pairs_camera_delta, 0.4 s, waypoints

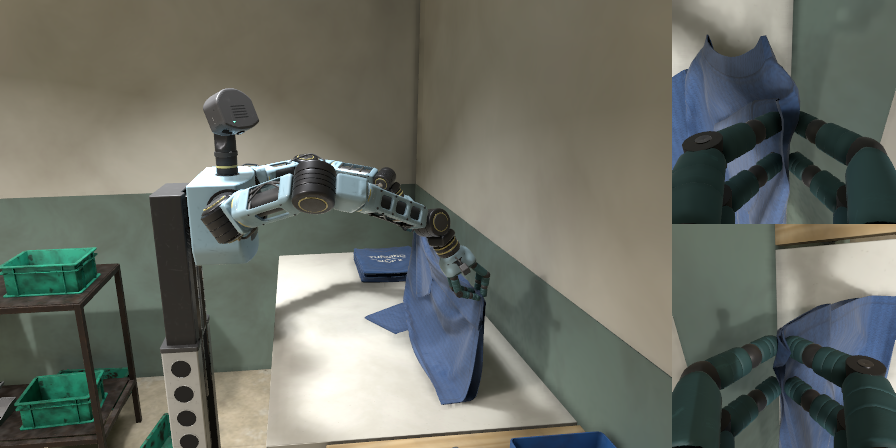R 350 169 1220, 56 78 27, -82 56 8, 1, tips 19 -10 129, 19 7 128, -19 8 128, -19 -9 129. L 296 15 1785, 57 78 27, 82 -57 -8, 1, tips 19 10 129, 19 -7 128, -19 -7 129, -19 9 130. Base. Camera 801, -2 -96 -27

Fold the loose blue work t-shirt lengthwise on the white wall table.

R: position x=+21 y=+22 z=+8 rotation rx=+0.2 ry=+0.3 rz=-1.6 grip=-1 thumb thumb_x=+0 thumb_y=+21 thumb_z=-12 index index_x=+0 index_y=-29 index_z=-21 middle middle_x=+0 middle_y=-30 middle_z=-21 ring ring_x=+0 ring_y=+31 ring_z=-21 | L: position x=+28 y=+28 z=+10 rotation rx=+0.2 ry=+0.5 rz=-1.7 grip=-1 thumb thumb_x=+0 thumb_y=-22 thumb_z=-12 index index_x=+0 index_y=+30 index_z=-21 middle middle_x=+0 middle_y=+30 middle_z=-22 ring ring_x=+0 ring_y=-33 ring_z=-23 | base forward=+0 left=+0 turn_left=+0.0
